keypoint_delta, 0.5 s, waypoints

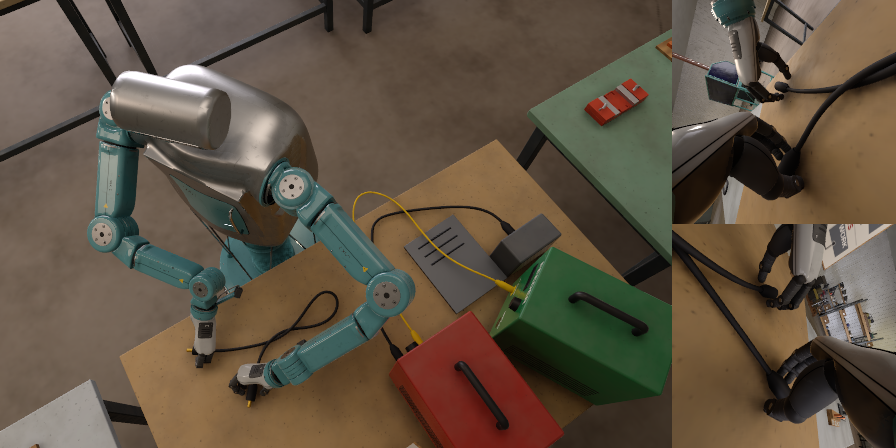R -372 1317 237, -36 93 -11, 11 -7 -99, 36, tips 15 22 125, 21 72 126, 4 72 126. L -231 1317 134, -13 93 -35, 98 7 -19, 36, tips 15 -21 124, 21 -72 126, 4 -72 125. Base. Camera 1334, -1 91 41, 100 1 0

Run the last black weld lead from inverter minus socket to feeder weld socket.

R516507498475486486472487510t500506500i500492500m500493500 L501504509483492484508493479t500494500i500508500m500506500 B500500500
